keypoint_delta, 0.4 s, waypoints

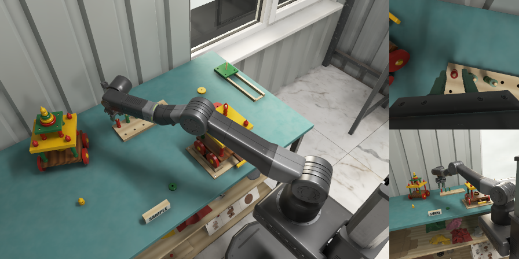R -352 1043 977, -28 94 20, 58 0 81, 33. Base. Camera 1131, 0 76 65, 100 0 0

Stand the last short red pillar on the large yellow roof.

R499543500 B500500500
